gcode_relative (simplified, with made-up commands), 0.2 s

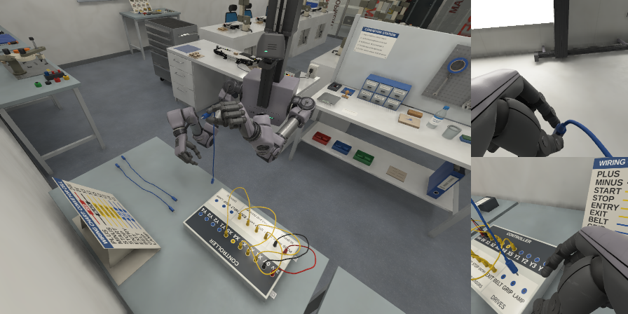R 560 -151 231, -14 69 -71, 99 7 -13, 16, tips 15 25 124, 22 68 126, 5 44 74, -11 40 66, -27 38 59. L 703 16 610, 70 -71 11, -4 -19 -98, 2, tips 15 -33 125, 21 -56 125, 5 -44 67, -12 -42 59, -27 -39 54. Base. Camera 1150 279 936, -68 -27 -68, -42 90 6

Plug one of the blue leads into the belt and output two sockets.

T2 G91 G1 X0.0 Y0.0 Z0.0 A0.0 B0.0 C0.0 S0.1
